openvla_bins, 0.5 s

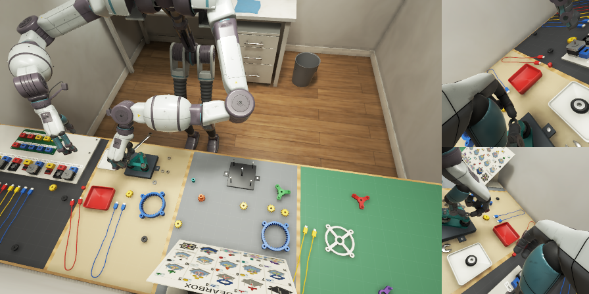R -650 -31 1003, 4 51 86, 31 81 -50, 84, tips 21 6 153, 30 110 154, 6 110 155. L -421 66 1036, 6 51 86, 37 -81 46, 5, tips 24 -39 134, 27 -73 136, 9 -56 79. Base. Camera 984, -4 -52 -85

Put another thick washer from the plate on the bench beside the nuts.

128 128 128 128 128 128 180 128 128 128 128 128 128 128 128 128 167 133 112 129 138 145 0 128 128 128 128 128 128 128 128 128 128 128 128
